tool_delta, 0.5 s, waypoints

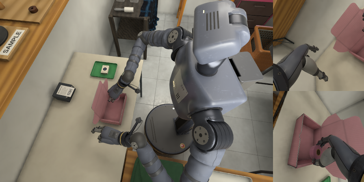R -185 926 403, -26 94 23, -64 2 -77, 49, tips 15 13 125, 24 78 125, 6 77 125, -10 42 56, -22 42 51. L -197 775 118, -50 87 -6, 81 44 -38, 96, tips 15 12 123, 24 -105 124, 6 -106 125, -9 -40 67, -21 -39 60. Base. Camera 1031, -4 90 43, 100 4 0

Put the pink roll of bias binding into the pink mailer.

R508512505498501502485t501515498i499492499m500493499r499500501l500500500 L500500500t500500500i499500500m500500500r500500500l500500500 B500500500
